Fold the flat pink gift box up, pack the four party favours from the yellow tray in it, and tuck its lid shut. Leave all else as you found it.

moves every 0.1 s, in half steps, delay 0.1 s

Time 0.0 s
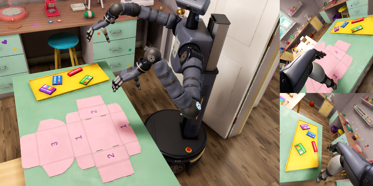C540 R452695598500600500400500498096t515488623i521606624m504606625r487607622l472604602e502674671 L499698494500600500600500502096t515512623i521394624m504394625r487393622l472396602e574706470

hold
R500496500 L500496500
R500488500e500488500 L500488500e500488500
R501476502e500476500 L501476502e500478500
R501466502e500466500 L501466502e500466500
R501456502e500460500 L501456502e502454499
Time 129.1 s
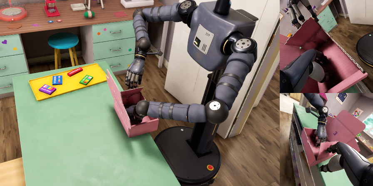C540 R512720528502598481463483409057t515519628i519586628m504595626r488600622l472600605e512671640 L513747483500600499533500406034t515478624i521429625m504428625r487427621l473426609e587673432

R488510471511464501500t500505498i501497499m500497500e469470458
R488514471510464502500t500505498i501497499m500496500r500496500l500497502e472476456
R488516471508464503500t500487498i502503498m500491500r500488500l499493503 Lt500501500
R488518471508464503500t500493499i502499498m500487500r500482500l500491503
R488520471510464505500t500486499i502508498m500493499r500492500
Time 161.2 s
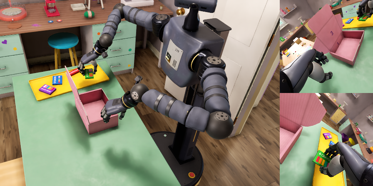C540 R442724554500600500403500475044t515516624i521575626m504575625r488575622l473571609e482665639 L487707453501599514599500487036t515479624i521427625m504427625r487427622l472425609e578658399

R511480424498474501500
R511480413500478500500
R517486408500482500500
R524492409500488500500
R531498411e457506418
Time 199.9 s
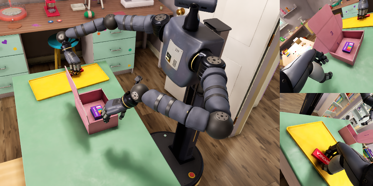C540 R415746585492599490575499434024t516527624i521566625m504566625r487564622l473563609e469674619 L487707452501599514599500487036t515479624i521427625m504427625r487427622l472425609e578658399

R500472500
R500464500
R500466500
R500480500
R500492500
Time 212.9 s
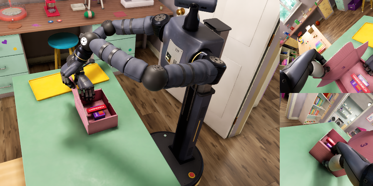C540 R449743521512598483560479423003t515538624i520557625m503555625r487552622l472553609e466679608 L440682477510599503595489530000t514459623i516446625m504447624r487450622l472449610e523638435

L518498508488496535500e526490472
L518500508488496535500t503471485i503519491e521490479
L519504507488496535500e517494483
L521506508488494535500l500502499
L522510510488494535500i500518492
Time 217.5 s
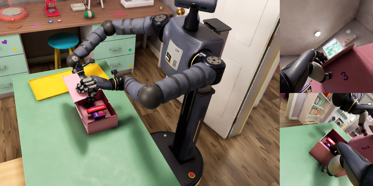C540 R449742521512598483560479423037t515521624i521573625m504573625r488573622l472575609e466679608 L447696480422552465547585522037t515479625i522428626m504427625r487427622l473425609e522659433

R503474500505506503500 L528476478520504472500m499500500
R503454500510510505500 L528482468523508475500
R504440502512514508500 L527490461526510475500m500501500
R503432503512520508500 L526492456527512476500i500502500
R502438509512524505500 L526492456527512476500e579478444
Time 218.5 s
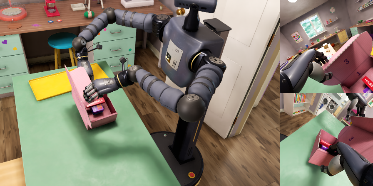C540 R449721526507600497531495405037t515521624i521573625m504573625r488573622l472576609e468663620 L462690463454588508583540538036t515479625i521429625m504427625r487427622l473425609e556647406

R493480528506536492500l500499500 L500510442532506482500i500499501
R490478525505536490500 L494512439534506484500i500498500
R487478525503536492500l500501500 L494514439534506484500e539494490
R482478521502534490500 L495514443532506485500
R477478520498534489500 L496512447529504488500
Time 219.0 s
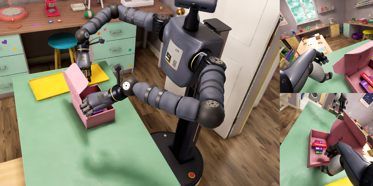C540 R446715533514599498498498400037t515521624i521573625m504573625r488573622l473575609e473659628 L462692449470588537591514540036t515479625i521428625m504427625r487427622l473425609e570647402

R472478519497536487500 L496510459522502489500
R470478518495536486500e510490518 L498506473515502492500
R470478518494534487500e512488516 L499504490507502496500e500502500
R470478518494534487500
R472476517494534487500
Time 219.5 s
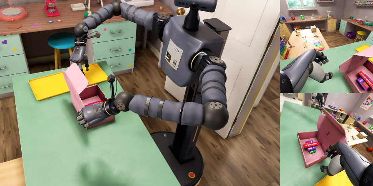C540 R439709538524596489465497406037t515521624i521573625m504573625r488573622l473576609e476657633 L462694440478582553592500539037t515479625i521428625m504427625r487427622l473425609e572648401

R472476517495534488500
R471478515495534488500 L500500500
R470478511494532487500
R466478498492530488500
R463478485492528488500
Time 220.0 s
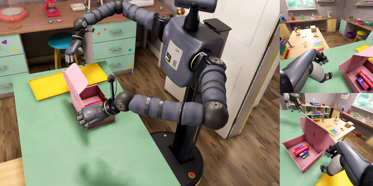C540 R432703541529592475438499422037t515521624i521573625m504573625r488573622l473576609e479656637 L462694440478582553592500538037t515479625i521428625m504427625r487427622l473425609e572648401

R458478470489526488500
R456478459488524489500
R457480458488522489500e478492469
R459480462488520492500e479492470
R469486471491516492500e485492476 Le500502500
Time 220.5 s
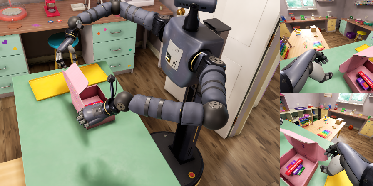C540 R420697533532585459421500439037t515521624i521573625m504573625r488573622l473576609e474655630 L461694440478582553592500538037t515479625i521428625m504427625r487427622l473425609e572648401

R481492482493510495500
R491496492
R497496497
hold
hold
hold
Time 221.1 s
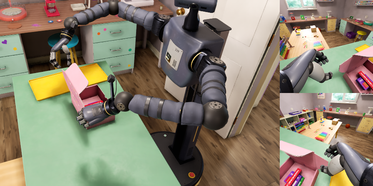C540 R416694528531582452416500445037t515521624i521573625m504573625r488573622l473576609e472654627 L462694440478582553592500538037t515479625i521428625m504427625r487427622l473425609e572648401

hold
R501500502500502500500
hold
R501500502500500500500
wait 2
R499506498 L497502505
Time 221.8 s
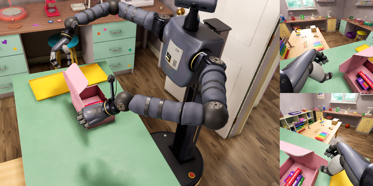C540 R416694528531582452416500446037t515521624i521573625m504573625r488573622l473576609e472654627 L462694440478582553592500538037t515479625i521428625m504427625r487427622l473425609e572648401

R499512496500498500500 L495506512
R499522490500496500500 L490512525
R498530489500496500500 L485518532
R499532487500496500500 L483520536
R501532489500496500500 L483520539
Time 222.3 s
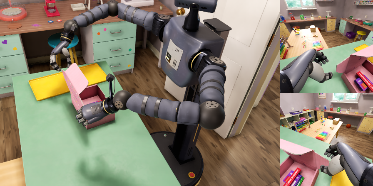C540 R415699526532582452417500444037t515521624i521573625m504573625r488573622l473576609e471656625 L459697445478582553592500538037t515479625i521428625m504427625r487427622l473425609e568649402

R499524490 L483520539
R499516493500498500500 L483520539
L482520537e470500511
Rt500504500i500496500m500497500r500495500l500496500 L484518533501498502500t500495500i500504500m500504500r500504500l500503500
Rt500505500m500496500r500494500l500495500 L487512525t500494500i500505500r500505500l500504500
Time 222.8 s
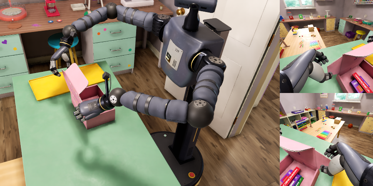C540 R415704524533582453419500442037t515521624i521573625m504573625r488573622l473576609e469658623 L455702455478582553592499538037t515479625i521428625m504427625r487427622l473425609e560650404

Ri500496500m500496500r500494500 L493508517500500500500m500504500r500505500l500504500
Rt500504500i500496500m500496500r500494500l500495500 L497504508t500495500i501505500m500504500r500505500l500504500
Rt500504500i500496500m500496500r500494500l500495500 Lt500495500i501505500m500504500r500505500l500505500
Ri500496500m500496500r500494500l500495500 Lt500495500i500505500m500504500r500505500l500505500
Rt500504500i500496500m500496500r500494500l500495500 Lt500496500i500505500m500504500r500505500l500505500
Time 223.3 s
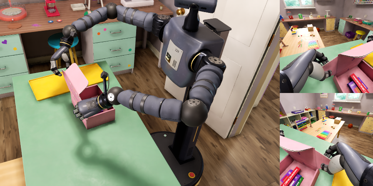C540 R415704524533582453418500442024t515527624i521567625m504567625r488564622l473568609e469658623 L453704459478582553592500539022t515471625i521435625m504433625r487434622l473431610e556651406

Rt500504500i500496500m500496500r500494500l500495500 Lt500495500i500505500m500504500r500505500l500505500
Rt500504500i500495500m500496500r500494500l500495500 Lt500495500i500505500m500505500r500505500l500506500
Rt500504500i500495500m500496500r500494500l500495500 Lt500495500i500505500m500505500r500505500l500506500
Rt500504500i500495500m500496500r500494500l500495500 Lt500495500i500505500m500505500r500505500l500506500
Rt500504500i500495500m500496500l500495500 Lt500495500i500505500m500505500r500506500l500506500
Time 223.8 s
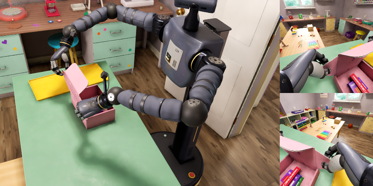C540 R415704524533582453418500442012t515533624i521560625m504561625r488555622l473560609e469658623 L453704459478582553592500539008t515464625i521442626m504440625r487442622l473439610e556651406

R503500497t499504500i500495500m500496500l500494500 L502500496t500495500i500506500m500505500r500506500l500506500
R518500484500504500500t499504500i500495500m500496500r500499499 L506500476500504500500t500499499i500501499m500505500
R533500468500510500500t500505500i500499500m500496500e499478498 L510500454500510500500m500505500e510500496
R541500459500512500500t500503500m500496500 L512500441500512500500t500484495i499509497m500502499r500503500l500504500e528500489
R541498459500510500500t501506498i500495498m500500499r500498500l500497500 L514498443501510502500t502472489i498515495m500503497e528506489
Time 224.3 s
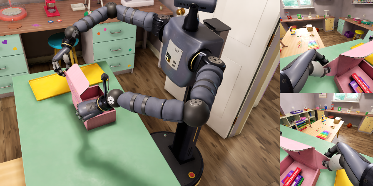C540 R419704521532582452416500445002t515538625i521555626m504554625r488551621l473553609e469656623 L454704455480582554593499536001t516462625i521445626m504448625r487449622l473447610e559651405

R526498475500506500500t502517493i499487495m500497498 L509498465501506502500t503464482i498520491m500506495e516506494
Rt503528486i499481492m500494496 Li498521490r501507497
Rt504531484i499479491m500493497r501496498 Lt503467483i499522490m501508496
Rm500493497r501495497
Rr501494497
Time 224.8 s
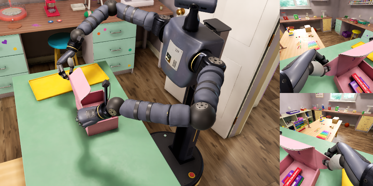C540 R424704515529582451414500449000t516541624i521554626m504553624r487550622l473550609e469653622 L455704448482581555595500531000t516458624i522446626m504448624r487451622l473450610e563651403

Rr501496498 Li498523489
Rt504530485 L503502497
R500498500
L503500500499500498500
hold
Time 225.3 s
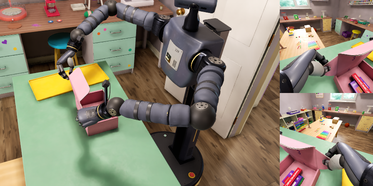C540 R424704515529582450414500449000t515541624i518554626m504552624r488549621l473550609e469653622 L455704447482581555595500531000t516458624i521446626m505448624r487452622l473450610e563651403

L502500499
Rt503529485i501479490
R501498504501504502500t504536479i501475487m501492495r500496498 L503500500500496500500t503461477i498527486m500508496
R502498506501512502500t505538477i500474486m501491495 L507500505499486498500t503459475i498528485m500509495r502506497
R504496507503518500500r501495498l500499500 L509498508496478498500
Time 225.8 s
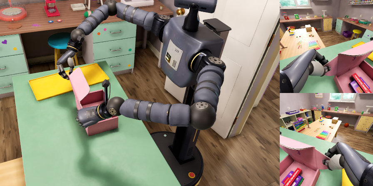C540 R424704515528582450413499451000t515541624i520554626m504552624r488549621l473550609e469653622 L456704447481581555594500533000t516458624i521446626m504448624r487452622l473450610e563651403

R505496509503520500500t504539477 L508498509496476498500
R508498509504524502500 L509498511496474498500
R512500508504530502500 L511500509497468497500
R515498505504536502500 L514498509497464497500i497528485r502508496
R520496504504538502500i498475487m501490495r501493496 L516498512495462497500
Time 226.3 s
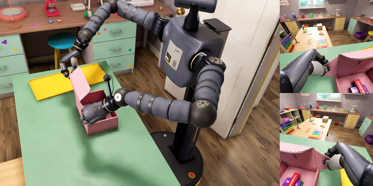C540 R426704517515584448404500472000t515541624i521553626m504552624r488550622l473549609e470650624 L458704450469584546583500556000t516458624i521446626m504448624r487451622l473450610e563649403

R523496501504538502500e494494487 L516498515495462497500e474494510
R526496499504538502500 L516496521496462498500e467490513
R527496495504538502500 L514496525496464498500
R530496489503534500500 L512496529497466497500
R531496486503530500500 L509498532497470497500
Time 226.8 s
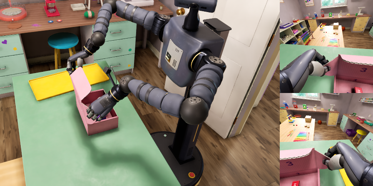C540 R431703517495586449400498507000t515541624i521553626m504552625r488551622l473549609e468649620 L461703454458586529559502581000t516458624i522446626m504448624r488451622l473450610e556649406

R530498482503524500500 L506498534499476498500
R528498478503514500500 L501498534499486498500t502459475i497529484m501507496r501506496
R524498476502506499500t504537477i498472485r500496498 L496498532499494498500
R520500480500502497500 L497500527502498499500t501460476i497532483r500502499
R514500485i498469484m501492495 Lt501461476i498532484r500499501
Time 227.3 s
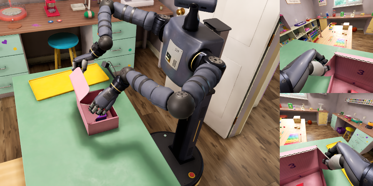C540 R436702514485587453403496524000t517542624i520556627m504550624r488545619l473549609e465648611 L462703459454587519543504590000t518457624i520443627m505449624r489457619l473450610e546648411

L499500514502504499500t500462477m500506497r500500501
Rt501536478i498470485
Ri498469484m500493496
R509500492499494498500t499527486i499477490m500495497 L499502511t498472486i499524490m500504498
R513500497499490498500t499508497i500493498m500498499 L505502512503510500500t499492497i500507498m500501500
R516502500499486498500t500499500i500501500m500501500r500501500l500501500 L511502512503514500500t500501500i500499500m500499500r500498500l500499500
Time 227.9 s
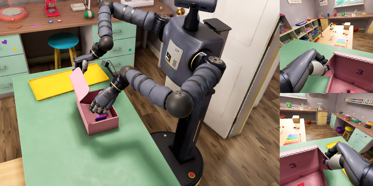C540 R437702514484587453403496525000t517542624i520557627m504550624r488544619l473549609e464648610 L462703460454587518542503591000t518456624i520442627m504449624r489457620l473450610e545648412

R517502495497482497500t500498500i501502500m500503500r500503500l500503500 L509502516503518500500t500502500i499498500m500497500r500497500l500497500e516492491
R516500491497478497500t500497499i500503499m500504500r500504500l500504500e507496517 L505500517503522500500t499503500i500497500m500496500r500495500l500496500e516494491
R514500488497476497500t499496499i500503499m500505500r499506501l500505500 L500502516504524499500t499505499i500498499m500495500r500494501l500495500
R514502485497474497500t498486500i500511498m500513501r499514501l500518500 L499502517504526499500t497515499i501492498m500487501r499480502l500482500
R512502487497472497500t497474500i501517497m500518501r499525502l500525500 L499502514506530500500t496525499i501485497m500482501r499478502l499480500
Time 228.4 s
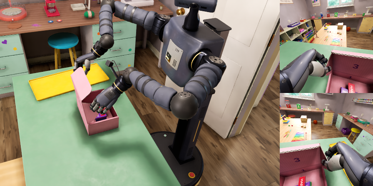C540 R440702514492586450401497511006t518538623i520564627m504555624r488549619l473553609e466648614 L464703463456586526554502584006t519461624i519435628m504445624r489452620l473446610e549648410

R511500491496470498500t496467499i502524496m500521501r499528502l499523501 L499502514504530502500t496533498i502478496m500480501r499470501l500476500
R509500495496472498500t498482500i502520497m500518501r501520502l500517500 L501502510504528502500t498520500i502480496m500483501l499482500
R507500496496476498500t499494501i503512498m500512501r501513501l500510499 L502500509504524502500t499508500i502486496m500488500l500488499
Rt500502501 L501498504503514500500t500499501i502494498m500494500r500495500
R503498497499494498500i503497501 Li502499501r500498500
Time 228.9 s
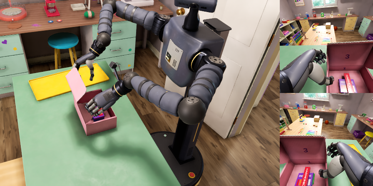C540 R443703512506585448401499488065t515508624i520594622m504581625r487581622l473584610e468649620 L464703466463585539573500569064t515492624i520408622m504419626r487418622l472416610e555649406

Ri502494502 Lt500499500i502503502
Rt500501500i502491503 Lt500499500i502506503
R502500499i502490502 Li502507502
R500500503498496501500i502490502 L502498496500504503500i502507502
R494500511498488501500i501491501 L507500486501512502500i502507501
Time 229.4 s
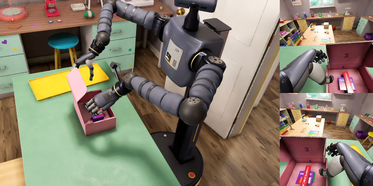C540 R443702512507585447401500486062t515510625i521590624m504583626r488584622l473586609e469649621 L465703466464585540574500567062t515490624i521410624m504417625r487416622l472414609e556649406

R487502525499478498500i501492501 L512500474503522500500i501506501e546492483
R480502538497468497500i501494500e527494543 L515500460504532502500
R476500542496464498500t500497500i501499500m500503500r500503500l500503500e528492544 L517500453504536505500t500503500i500500501m500497500r500497500l500497500
R472498538493464504500i500502500e525494537 L512500453502536509500i500498501
R471500528488464508500i500503500 L503502458501534513500t500502500i499497500
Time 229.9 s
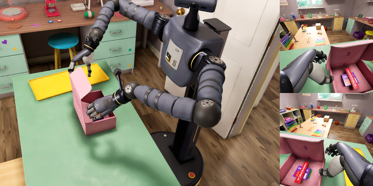C540 R439703519519583448406500465058t515510625i522581626m504584626r488584622l473587609e474649630 L468703459472583549587500549059t515491624i522417626m504416626r487416622l472414609e568648402

R468498518485468513500i499503500 L492500464500532518500
R468500509483472515500i499503500e505538512 L488498471499528523500
R471500507485474516500 L486498475497524521500e509508498
R476500505486476515500 L489500478497522518500e509538495
R480496504485478513500 L490498482499524520500e516574491
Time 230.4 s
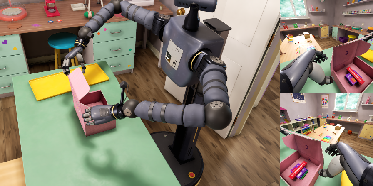C540 R431702524526579444421484441064t515507625i521586626m504586626r488587622l473589609e476656634 L466703450474579556596515524063t515492624i521414626m504414625r487413622l472411609e574648400

R486494502482476516500e502526499 L494494484498526525500e519586494
R491492502480474520500e504552499 L498492489498526528500e518586500
R496486501479474521500e506560498 L500486494498526528500e511572504
R500488506479474518500e503554495 L502484499498526528500
R498482501477472520500e501554486 L498482501498526531500
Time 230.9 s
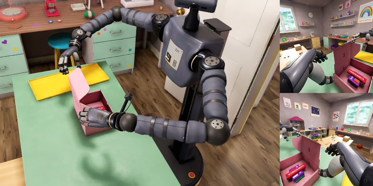C540 R428700524527574438439463430064t515507625i521586626m504586626r488587622l473589609e477668633 L465701446470574561593536501063t515492624i521414626m504414625r487413622l472411609e578668400

R499486498479474521500e500562479 L497484500498526531500
R500486497479474521500e498558473 L496484498498526531500
R497486497479474518500e497556466 L497486500499526530500e480558520
R497484497479474518500e493554458 L496484501498526528500e473564527
R497484497479474518500e492552451 L496484501498526528500e465562530
